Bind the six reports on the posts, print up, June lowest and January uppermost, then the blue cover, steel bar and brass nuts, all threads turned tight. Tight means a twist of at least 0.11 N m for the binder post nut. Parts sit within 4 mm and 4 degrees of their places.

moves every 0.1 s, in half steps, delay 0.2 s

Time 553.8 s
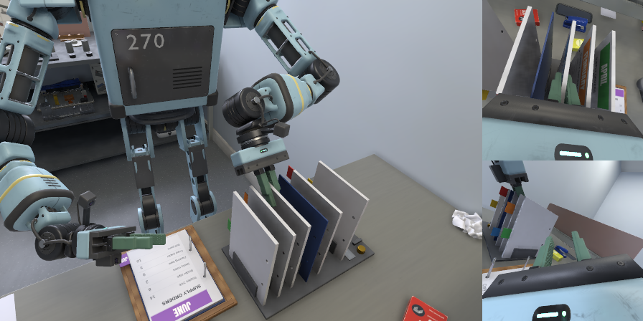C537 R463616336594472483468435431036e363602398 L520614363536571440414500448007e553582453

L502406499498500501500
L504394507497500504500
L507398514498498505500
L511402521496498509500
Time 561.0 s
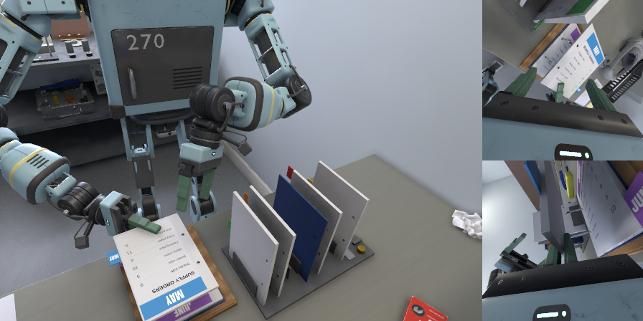C537 R457639358593505464497600504007e345598405 L476619365485588456466453418096e534591445

R500498500 L500500500
hold
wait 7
R500498500
hold
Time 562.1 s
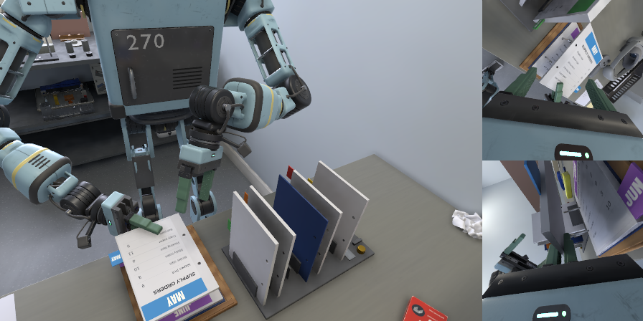C537 R458639359593505463497600505007e345599406 L476620365485588456466453418096e534591445

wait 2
R512498510 L515476503497508486460
R520496517497502499500 L531448507494516467460
R516498514 L544428507491522453460
R505504506 L551426507491528444460
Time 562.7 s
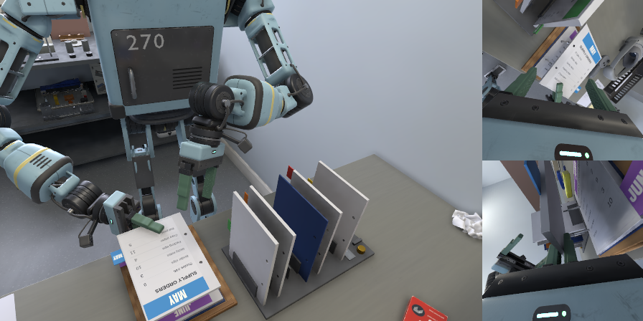C537 R460638360593504463497600505007e346600407 L479614365493589455456456422082e536587443

R502504499 L548438502493530438460
R500504500 L544460498495528437471
R500508500 L539480493496524444500
R500510500 L536494491496522453500
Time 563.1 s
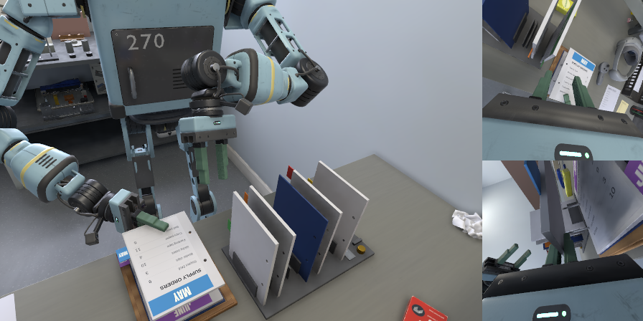C537 R461640361593504463497600505007e347601408 L490602366521583448426479437027e541574436

R500514500 L536506486493516465500
R500518500 L532512483492512477500
R500520500 L520508490494506489500
R500518500 L507502496
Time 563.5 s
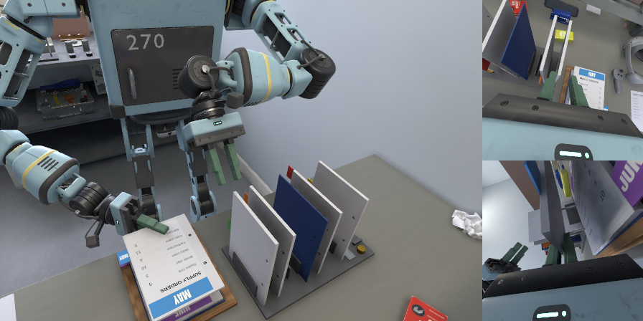C537 R461643361593504463497600505007e349602408 L498602363536571440415500448026e543570436

R501518502 L500500500500500500500
R500518500
R500512500
hold
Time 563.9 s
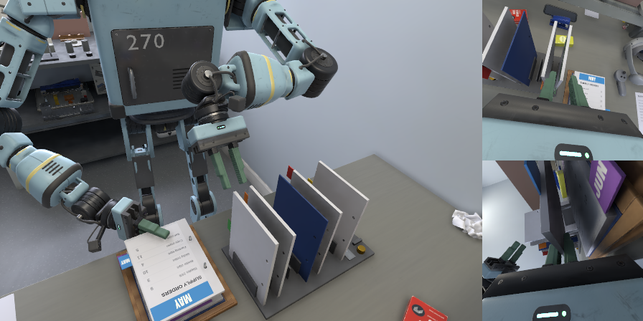C537 R461647361593504462497600505007e351603407 L498602363536571440414500448026e544569436

hold
R500500500499500498531 L512526480
L523550461
L525554458500502500500
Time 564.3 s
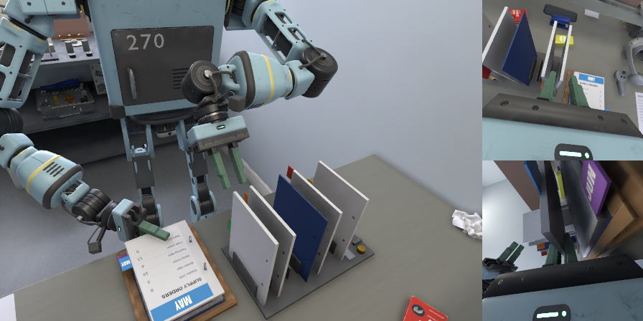C537 R461647361593504463497600504022e351603407 L500606360536571440415500448026e544570436

L521542462
L516530474
R498500501 L511518486500500500474
R483500507 L505508493
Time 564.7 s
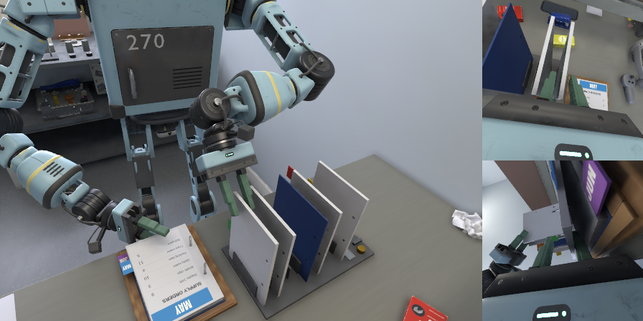C537 R461647361593504462497600504038e351603407 L504614353536571440414500449024e543572437

R464502514
R436502524 L500500500
R420500532
R434480525
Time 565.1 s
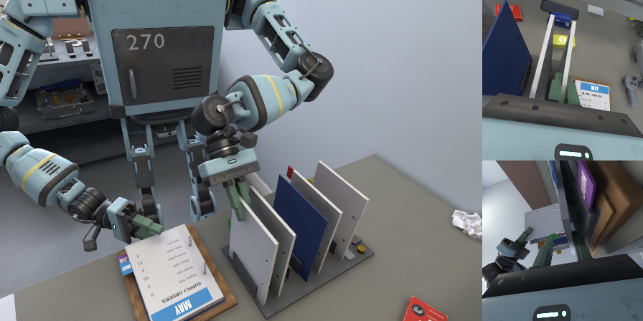C537 R451648365593504463497600504038e345601409 L504615352536571440414500449007e542573437

R462460513496500500500 L500498500
R483450498468498508500 L500484500
R493446486438494514500 L500462500
R497446477420494519500 L499428498
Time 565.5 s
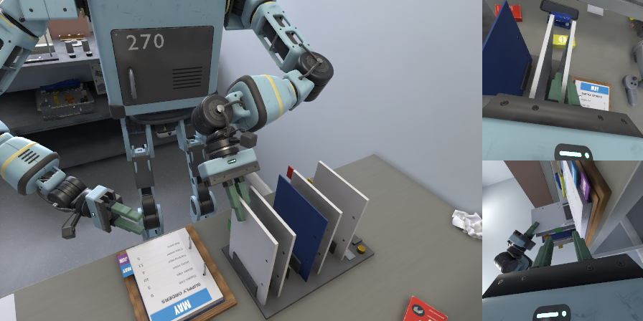C537 R443641367593503463495600494038e334595412 L504614353536571440414500449007e543572437

R502448470414498520497 L499406498497498504500
R508452467412500521500 L497406495489486531500
R514456466410500522500 L496422493480474558500
R518458461410502522500 L493444495478466570500
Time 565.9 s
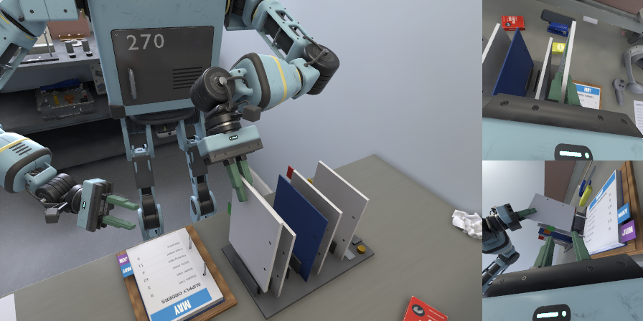C537 R444629361594495466481575437035e333594412 L504596352531573439417490445007e545566435

R523460457411502519500 L487458496480464571500
R527466452410502517500 L479472499487468565500
R535472446411504515500 L475482504493474556500
R543478444412504512500 L471490508496486540500
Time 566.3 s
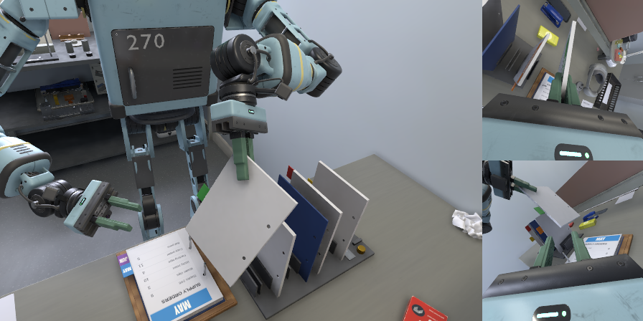C537 R448621352595488471473515405035e339596408 L501586351508575434450446432007e547572440

R550482445416504508500e573516462 L469492509497494529500
R547488451427504502500 L480496506497498515500
R541492461441502499500 L492498502498500505500
R533498472455502496500
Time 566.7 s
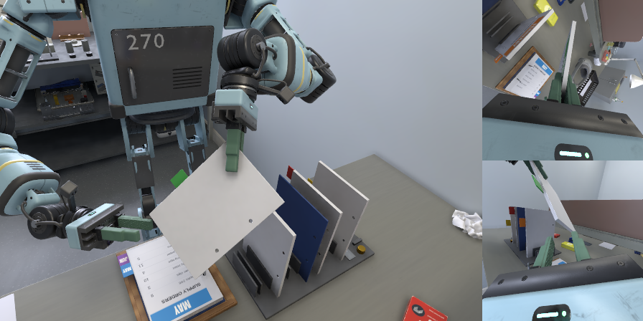C537 R459616339595476480470450419035e354600401 L496585353496574432469435431007e546576442

R525498478466502495500
R512500489483500498500
R504498495495500498500
hold
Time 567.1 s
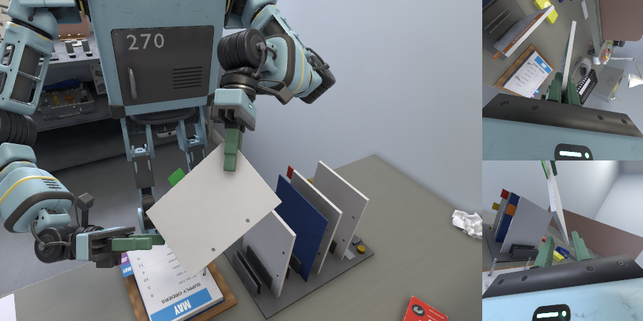C537 R463616336594470485468436430035e366602397 L496585353495574433469435431007e546576442

hold
R525492496
R552482491501502502500
R561478491
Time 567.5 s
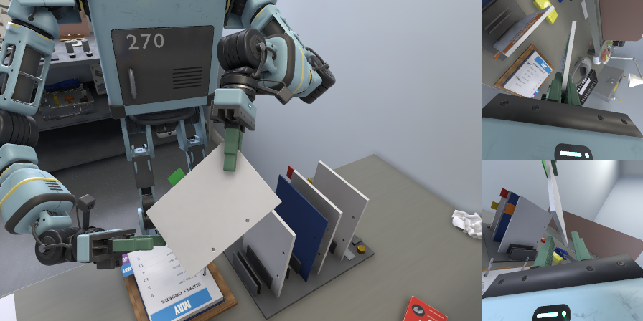C537 R465615335594469485468435431035e367602397 L495585353496574433469435431007e546576442

R551482494
R534488496
R521494496501500502465
R509498500
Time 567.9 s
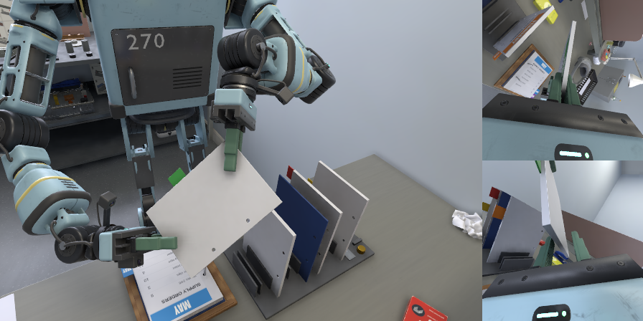C537 R476611334594470484467436431035e375601394 L496585353496574433469435431007e546576442

hold
hold
R499500498
hold
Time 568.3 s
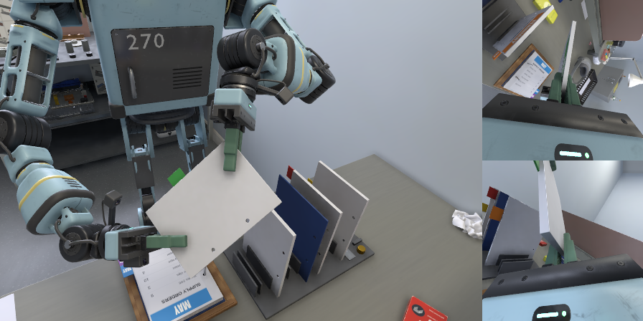C537 R478611334594471484468435431007e375601394 L495585353495574432469435431007e546576442

hold
hold
hold
hold
L500500500500500500537
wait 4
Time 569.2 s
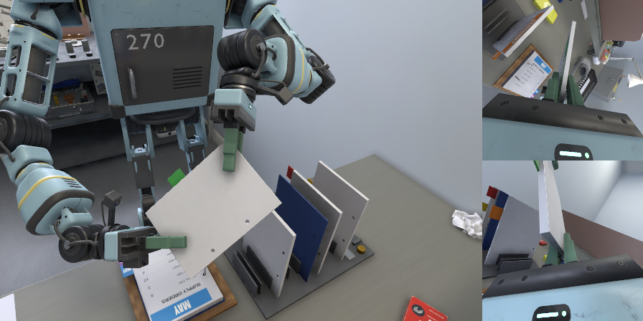C537 R477611333594471484468435431007e375601394 L495585353495573432470434431031e546577442

hold
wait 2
R494504497 L500496504
R482516491 L500486513
R468532485 L501478520
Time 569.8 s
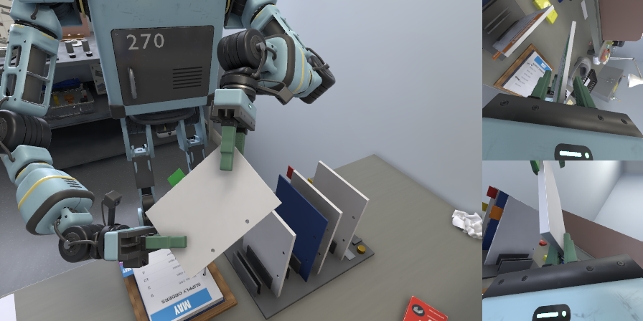C537 R477612333594471484468435431007e375601394 L495585353495574432469435431044e546576442

R453546479 L501478520
R437536483520496494500 L501484515
R424506492555490485500
R421486509583484482500 L496508505503500501500
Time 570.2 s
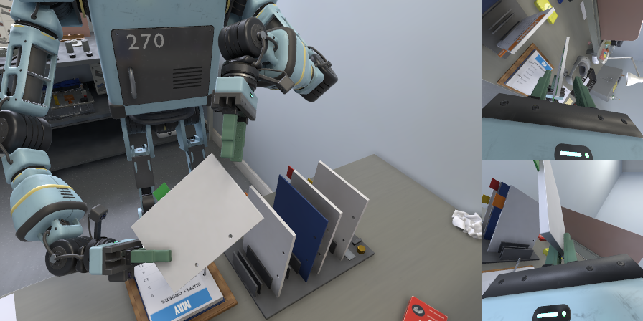C537 R467619329594470483468440427007e375601394 L496580357495573432469434431044e547575442

R435482527592480482500 L485528506507502501500
R455488539593482483500 L473550509510504502500
R473498543591488484500 L468566512513504502500e478532505
R485508546589492485500 L464576514515506503500
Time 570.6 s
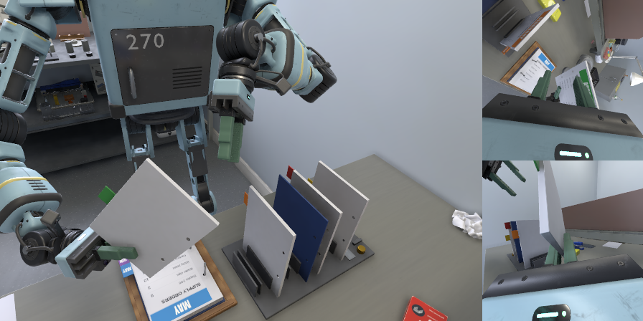C537 R453617334592471475475502403007e355599399 L493586358494576436469437429044e546577443

R495518547589492485500 L459580517516506505500
R503528548589492485500 L461580516516506505500
R508536550591490484500 L463576515515506503500
R513544547587488484500 L469566514513504502540
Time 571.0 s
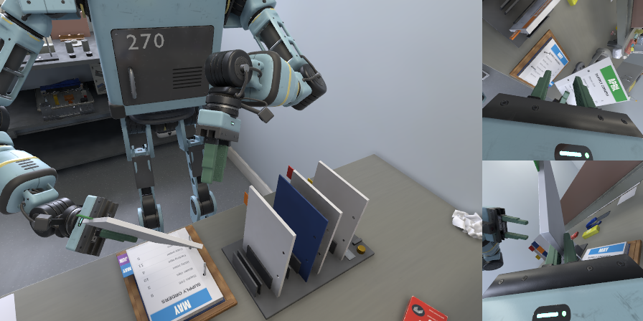C537 R452621344592483464484566427007e345598405 L484603361489583446468445423044e541584444

R515550546581488487500 L474552511511504503540
R516546539570490491500 L480538508508502503540
R514540531555494494500 L485528506505502502534
R512532523538498496500 L488522504505502502500
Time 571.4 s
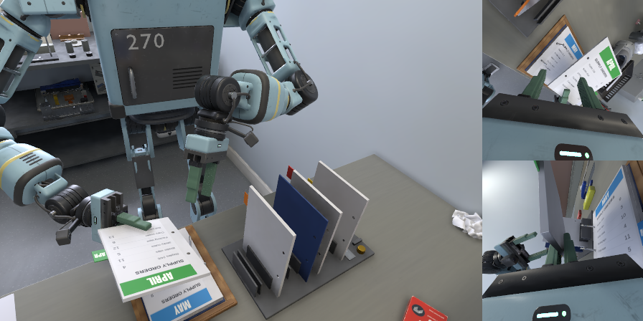C537 R455631354593496465496598479007e343597405 L478615364486587453467451419076e537588445

R511526517526502498500 L491518505
R508520512516504501500 L493514504503500501500
R505514509510504502500 L495510503
R503508505506502499500 L496506502
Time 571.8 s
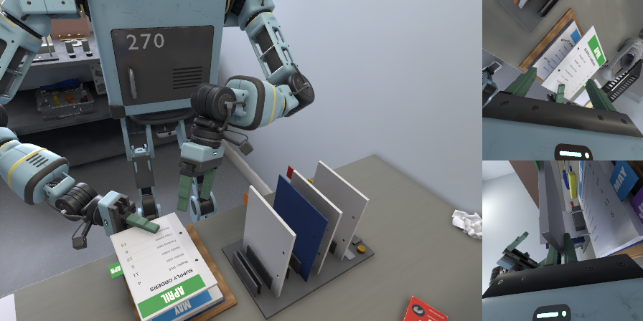C537 R457637358593503464497600502007e345599406 L476619365485588456466453418096e535590445

hold
L502500499500502500500
hold
hold
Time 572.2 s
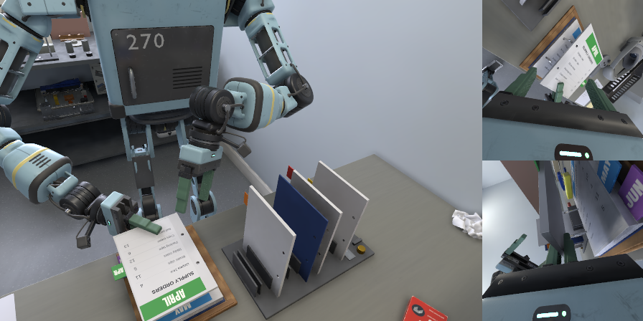C537 R457639358593504463497600505007e345599407 L476620365484588456466453418096e535590445

hold
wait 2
R514498511497502499500 L520488512498500496460
R527498517 L542476525495500494460
R522500516497502499500 L564464537490506489460
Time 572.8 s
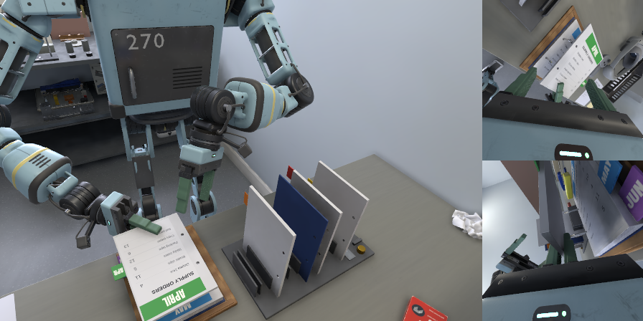C537 R458639359593504463497600505007e346600408 L478619366485588456465453419091e536590446

R507502505 L579462544487514484460
R500504500 L586460548489520474464
R500504500 L591462550492522468500
R500508500500500500500 L597464549494518463500
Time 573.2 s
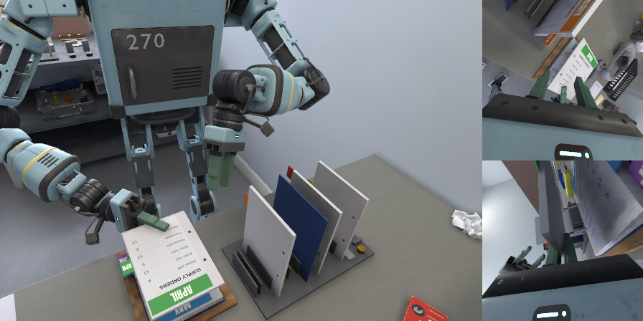C537 R461639361592504462498600504007e348602410 L494611375492586449452452427033e551585455

R501510502 L603466546497512459500
R501514502 L605470542499508455500
R500516500 L608476539501506454500
R499520498 L609484536501508454500
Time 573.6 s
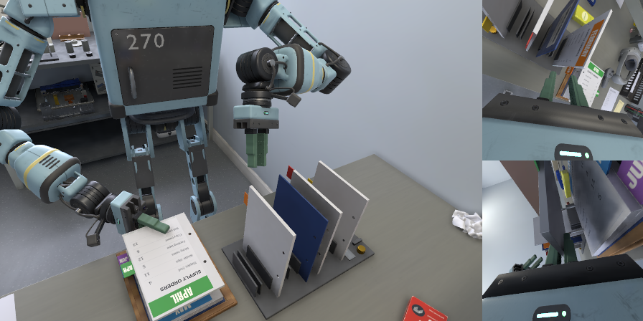C537 R461642361592504462497600504007e349603410 L516603385512583446432468434026e565575465

R500520500 L607492532499512455500
R500520500 L593500524499516462500
R501518502 L576506517497518472500
L561508509497516481500
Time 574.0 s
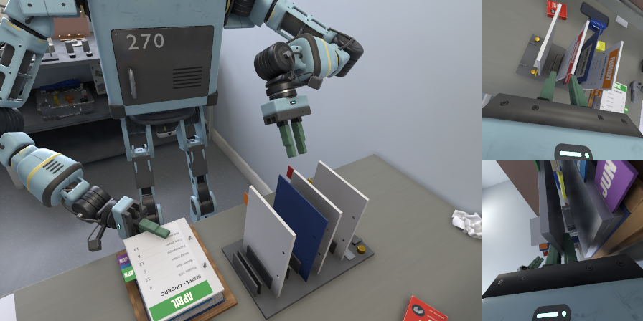C537 R461646361592504462497600504007e351604409 L538601392533576444420491441026e574567478

R500502500 L545508504500512487500
L525504501
L507502501499502498500
hold
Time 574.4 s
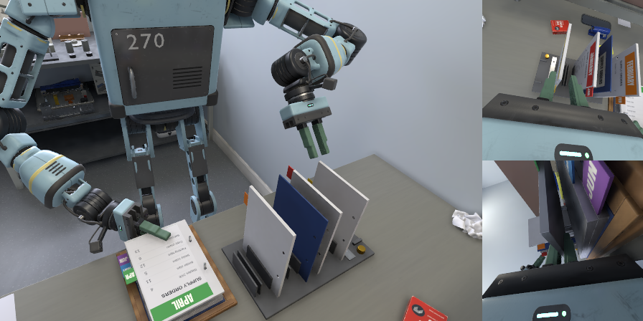C537 R461647361592505462497600505007e351604409 L548603393536571440414500448026e577564486

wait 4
L499500498
hold
hold
hold
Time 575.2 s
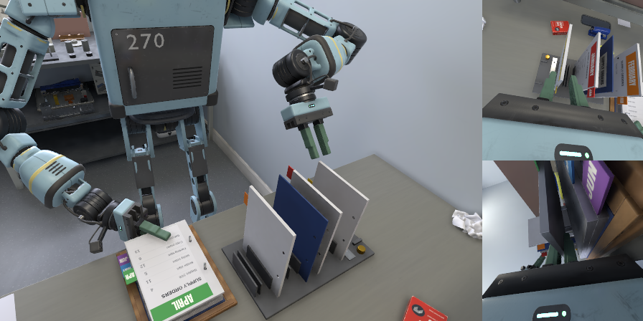C537 R461647361592505462497600505007e351604409 L548603393536571439414499449026e577564487

R499500498499500498517 L511522478
L524544459
L527550457
R498500501 L522542464
R483500507 L514530475
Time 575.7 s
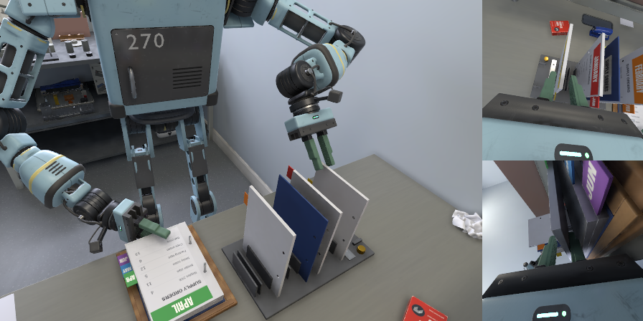C537 R461647361592505461497600505024e351604409 L552610386536571440414499448026e575567484

R463502515 L508518485499500498474
R433502528 L503506494
R415498535e433468514
R430482530 L500498500
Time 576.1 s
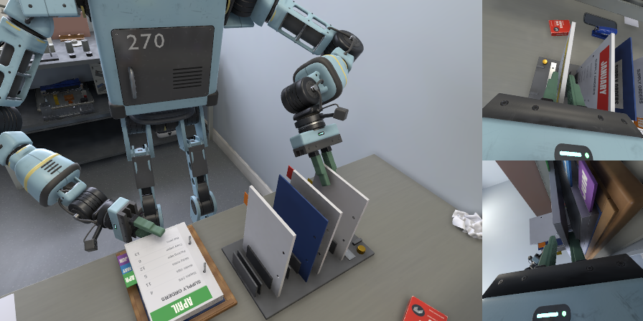C537 R454648364592504462497600504024e345602411 L554615382536571439414500448007e574569482

R461460516496500500500
R479438495468502503500
R484424477441504508500 L500496500
R491420464423504513500 L500482500
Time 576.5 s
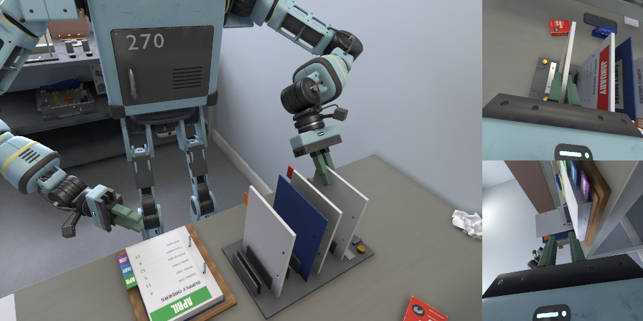C537 R443640367592502461496600494024e334596414 L554615382536571439414500448007e574569482

R499420455414504517512 L500462500
R513426451411504519500 L499432498
R522438450413502518500 L500406500
R529450451414498517500 L497390499502500499500
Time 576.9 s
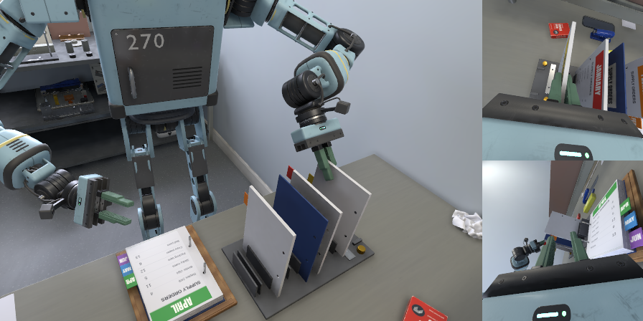C537 R443622358592489461483577438036e333594414 L554607382536571439414500448007e575566481

R532462454415496515500 L493388499
R536474457414498513500 L487394498502502499500
R539484457413502511500 L482400496501502502500
R539494462412506512500 L476396492498500505500
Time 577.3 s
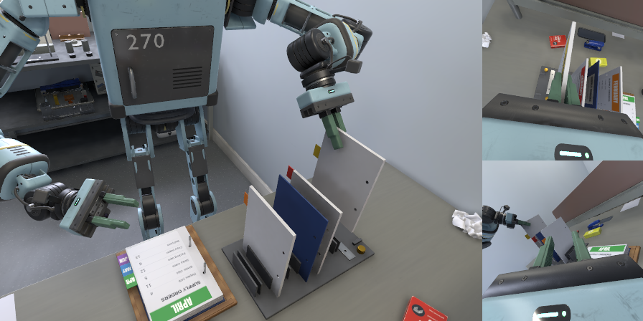C537 R449613348594478474478521405036e341596405 L553583382536572440414501449007e577557477

R540500464414508513500 L464392487492496511500
R538506465422512511500 L440404475481494524500
R537512467433514505500 L418430464472492537500
R534516474449512502500 L404478453469488548500
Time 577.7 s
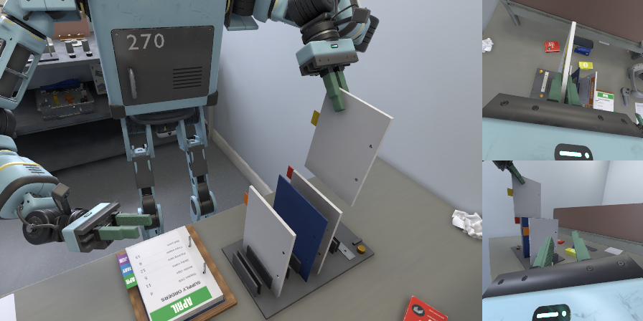C537 R459613339595472484472453416036e355600400 L542559378528571435416484447007e575550468

R529512478463510499500 L396520448470486556500
R518508486481506498500 L398550447481486555500
L404562449491484552500
L408568449502482546500
